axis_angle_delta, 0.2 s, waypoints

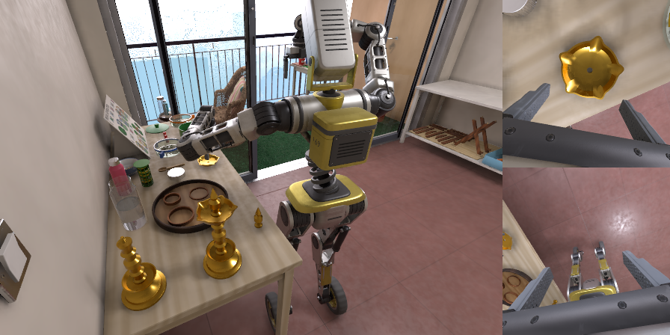R 400 -55 417, 0 0 -100, 0 -100 0, 110. L 423 377 73, 0 0 -100, 84 -55 0, 110. Base. Camera -704 476 689, 81 -22 -54, -27 -96 -2

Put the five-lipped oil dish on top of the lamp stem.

right position: 0.0 -0.1 0.0
left position: -0.1 0.0 -4.1; rotation: -0.04 0.03 -1.00 0.8; gripper: 11.0
